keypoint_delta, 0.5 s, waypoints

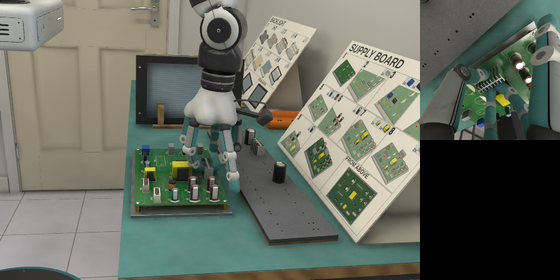R 16 328 718, -5 100 -1, -99 -6 -16, 18, tips 0 -17 145, 100 -32 140, 9 15 145, -9 15 145, -89 -29 145. Base. Camera 376, 2 36 93, 100 -7 0

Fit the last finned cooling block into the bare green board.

R517472527502500517504500479t500496501i508497494m503502502r498502502l485495491 B500500500
